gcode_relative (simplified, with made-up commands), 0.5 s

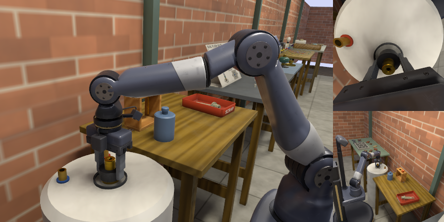R 499 325 27, 0 0 -100, -100 -6 0, 56. Base. Camera 76 725 402, 51 -79 -34, -83 -55 5

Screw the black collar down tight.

G91 G1 X0.8 Y-0.3 Z-0.1 A-0.1 B0.1 C-1.3 S70.1
